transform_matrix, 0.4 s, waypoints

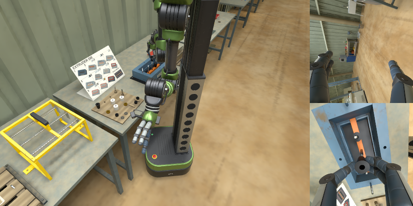R 126 -430 1012, 0 0 -100, -66 75 0, 19, tips 0 -19 144, 12 17 146, -12 17 146. L 260 664 1246, 36 87 -34, -13 -32 -94, 126, tips 0 75 145, 12 -74 147, -12 -74 147. Base. Camera 252 1067 1846, -8 -73 -68, -100 10 1
right matrix: -0.750 -0.662 -0.001 0.126 -0.662 0.750 -0.001 -0.430 0.001 0.000 -1.000 1.012; gripper: 0.019; thumb: 0.000 -0.019 0.144; index: 0.012 0.017 0.146; middle: -0.012 0.017 0.146
left matrix: 0.925 -0.127 0.357 0.260 -0.379 -0.316 0.870 0.664 0.002 -0.940 -0.341 1.246; gripper: 0.126; thumb: 0.000 0.075 0.145; index: 0.012 -0.074 0.147; middle: -0.012 -0.074 0.147
base: 0.000 0.000 0.000

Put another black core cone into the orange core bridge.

right matrix: -0.749 -0.662 -0.017 0.125 -0.662 0.749 0.017 -0.431 0.002 0.025 -1.000 0.973; gripper: 0.004; thumb: 0.000 -0.009 0.140; index: 0.012 0.008 0.143; middle: -0.012 0.008 0.143
left matrix: 0.925 -0.127 0.357 0.260 -0.379 -0.315 0.870 0.664 0.002 -0.941 -0.340 1.246
